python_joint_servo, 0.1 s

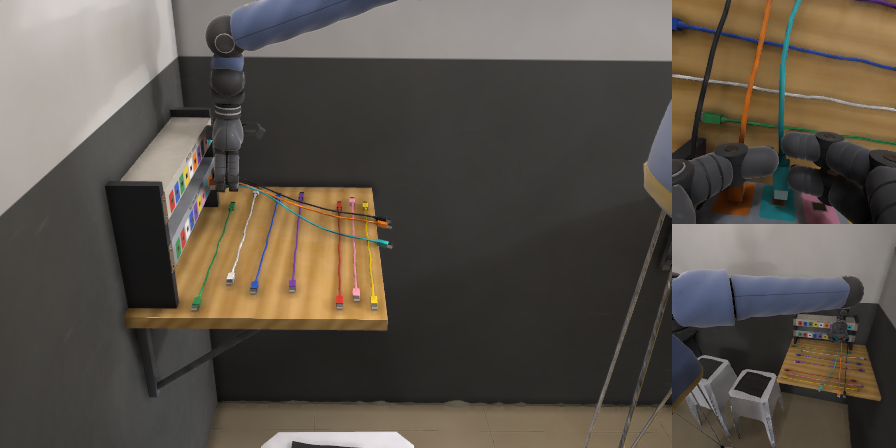R joints 81 54 -104 54 -65 8 -2, 858 -714 962, 7 2 -100, -10 100 1, 4, tips 0 -16 159, 15 7 160, -15 13 161. Torso joints 932. Base. Camera 593 594 1557, 0 -88 -47, -100 -1 1
arm.servo_j([1.408, 0.935, -1.809, 0.950, -1.136, 0.140, -0.038])
arm.gripper.move(0.004)
arm.move_thumb(0.000, -0.016, 0.159)
arm.move_index(0.015, 0.007, 0.160)
arm.move_middle(-0.015, 0.013, 0.161)
torso.move(0.932)
base.move(0.000, 0.000, 0.000)

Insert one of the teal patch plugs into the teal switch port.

arm.servo_j([1.409, 0.951, -1.810, 1.009, -1.107, 0.062, -0.002])
arm.gripper.move(0.000)
arm.move_thumb(0.000, -0.009, 0.155)
arm.move_index(0.015, 0.003, 0.157)
arm.move_middle(-0.015, 0.006, 0.158)
